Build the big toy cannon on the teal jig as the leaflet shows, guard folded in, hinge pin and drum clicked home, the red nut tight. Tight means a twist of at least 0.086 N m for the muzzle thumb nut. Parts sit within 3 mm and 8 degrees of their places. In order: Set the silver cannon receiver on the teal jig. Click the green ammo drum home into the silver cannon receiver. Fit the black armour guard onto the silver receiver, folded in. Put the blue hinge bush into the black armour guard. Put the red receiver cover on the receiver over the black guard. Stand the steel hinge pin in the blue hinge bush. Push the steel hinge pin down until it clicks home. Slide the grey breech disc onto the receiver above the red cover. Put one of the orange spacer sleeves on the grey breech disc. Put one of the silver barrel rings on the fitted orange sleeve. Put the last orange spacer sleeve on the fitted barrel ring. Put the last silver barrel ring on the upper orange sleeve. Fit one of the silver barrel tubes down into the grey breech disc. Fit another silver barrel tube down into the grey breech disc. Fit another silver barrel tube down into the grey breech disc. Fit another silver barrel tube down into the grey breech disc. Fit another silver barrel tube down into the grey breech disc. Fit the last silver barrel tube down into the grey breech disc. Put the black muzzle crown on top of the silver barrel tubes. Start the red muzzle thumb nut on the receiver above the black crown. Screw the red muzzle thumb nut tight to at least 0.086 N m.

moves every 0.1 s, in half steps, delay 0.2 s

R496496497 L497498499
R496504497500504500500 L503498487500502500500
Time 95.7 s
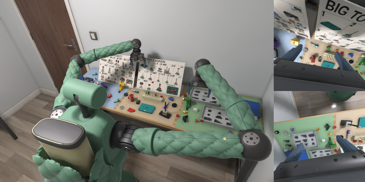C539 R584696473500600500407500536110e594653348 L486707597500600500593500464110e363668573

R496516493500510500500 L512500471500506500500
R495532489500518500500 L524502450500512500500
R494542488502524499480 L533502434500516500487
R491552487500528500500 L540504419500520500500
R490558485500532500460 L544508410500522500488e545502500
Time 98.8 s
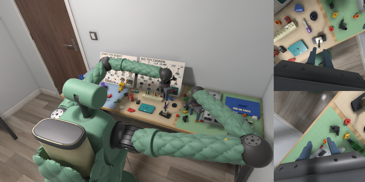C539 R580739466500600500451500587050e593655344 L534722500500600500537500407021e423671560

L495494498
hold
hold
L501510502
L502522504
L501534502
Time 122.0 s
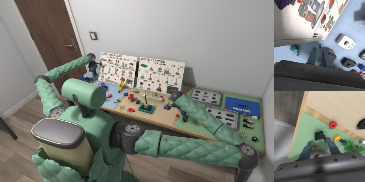C539 R567751481529595508473500596050e607701363 L367751646493600502480500402021e285696552

L499498498
R500498500
R502498499
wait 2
R499498498
hold
R499504498499498498500
R497512499499496498500
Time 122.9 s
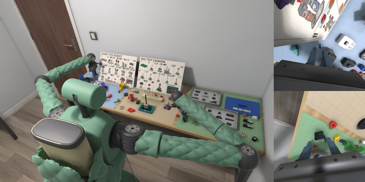C539 R567751481529595508473500596050e607701363 L367752646493600502480500402021e285696552

R497522499500496500500
R499528498500496500500
R501526497
R499520498
R499512498
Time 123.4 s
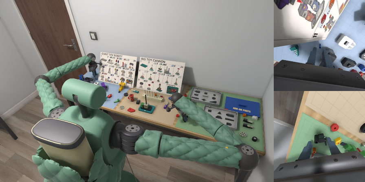C539 R567756481530595509470501596050e607701363 L367752646493600502480500402021e285696552

hold
hold
R499498498500500500480
hold
hold
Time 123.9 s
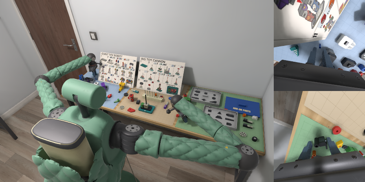C539 R567760481530595509470500595050e607702363 L367752646493600502480500402021e285696552

hold
R500494500
R498478501500500500493
R497460504500496500500
R491444513502486499500
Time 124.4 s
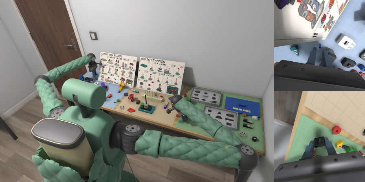C539 R567759481530595509470501595037e607702363 L367752646493600502480500402021e285696552

R486440525500478500504
R482452534500470500500
R480470535500464500500
R478480536500462500500e507504539
R475484535500464500500e508500538
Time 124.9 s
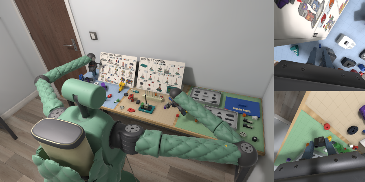C539 R564747487527595514453501588037e608702368 L367752646493600502480500402021e285696552

R474488533502464499500e504508538
R473492532502464499500e505512536
R474494529500464500500 L499496498
R473494530500462500500
R473492527501464502500
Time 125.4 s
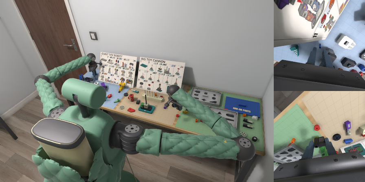C539 R557744497521595523426501567037e610703375 L367752646493600502480500402021e285695552

R472492525501464502500
R470492524500464500500
R469494523500464500500
R468494521500462500500
R467492519500462500500
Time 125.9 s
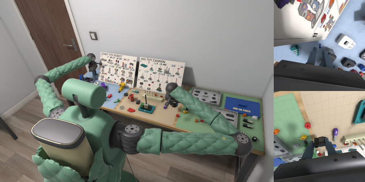C539 R550743505512595528407501538037e611704383 L367752646493600502480500402021e285695552

R467492519500464500500
R468492516501464502500
R466494513501464502500
R466494513500464500500e501502533
R465492511500464500500
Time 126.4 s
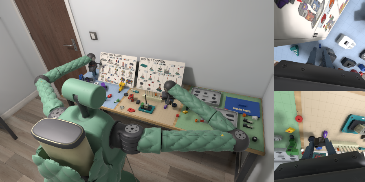C539 R541741510501595530400500503037e611706390 L367752646493600502480500402021e285695552

R463492510500464500500
R462494508500464500500
R463494507500464500500
R462492504501462502500
R462492504501464502500
